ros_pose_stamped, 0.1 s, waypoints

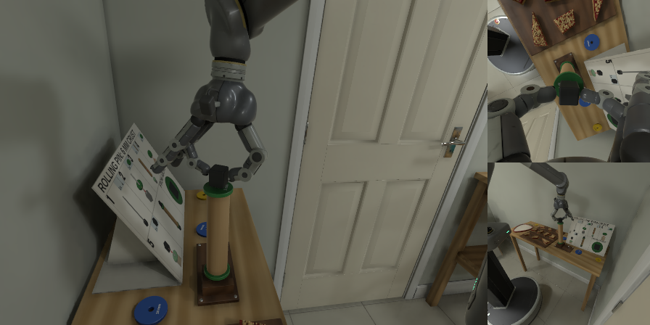R 558 230 287, -6 14 -99, 87 49 2, 36, tips 0 -31 158, 30 113 167, 0 28 159, -30 110 169. Camera 193 526 526, 65 -64 -41, -69 -73 5
pose: {position: {x: 0.5582, y: 0.2296, z: 0.2868}, orientation: {x: -0.504, y: -0.860, z: -0.047, w: 0.060}}
gripper: {position: 0.0360}
thumb: {thumb_x: 0.0000, thumb_y: -0.0311, thumb_z: 0.1578}
index: {index_x: 0.0303, index_y: 0.1127, index_z: 0.1670}
middle: {middle_x: 0.0000, middle_y: 0.0282, middle_z: 0.1593}
ring: {ring_x: -0.0303, ring_y: 0.1096, ring_z: 0.1688}

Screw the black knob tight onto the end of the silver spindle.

pose: {position: {x: 0.5594, y: 0.2285, z: 0.2865}, orientation: {x: -0.506, y: -0.862, z: -0.011, w: 0.013}}
gripper: {position: 0.0186}
thumb: {thumb_x: 0.0000, thumb_y: -0.0236, thumb_z: 0.1573}
index: {index_x: 0.0303, index_y: 0.1249, index_z: 0.1567}
middle: {middle_x: 0.0000, middle_y: 0.0178, middle_z: 0.1602}
ring: {ring_x: -0.0303, ring_y: 0.1245, ring_z: 0.1568}
